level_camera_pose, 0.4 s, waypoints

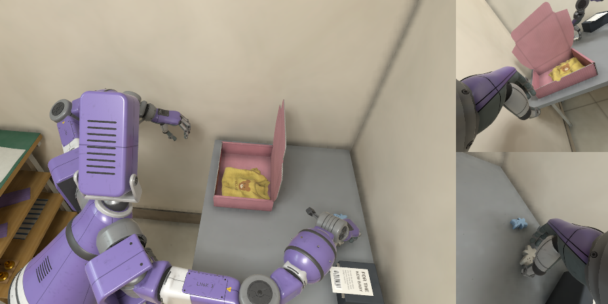R 380 976 486, 0 100 0, 88 0 48, 59, tips 15 10 124, 21 84 125, 4 84 125, -13 85 121. L -176 840 836, 27 96 3, -95 28 -11, 29, tips 15 -25 124, 21 -69 126, 4 -69 125, -13 -70 122. Base. Camera 1002, 1 74 67, 100 -1 0
R595744371500600500588500548059t500500500i500500500m500500500r500500500 L456710459527596503405528489029t500500500i500500500m500500500r500500500 B500500500

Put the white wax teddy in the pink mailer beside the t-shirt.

R595746371500600500588500548059t500499500 L456710459527596503405528489030r500501500
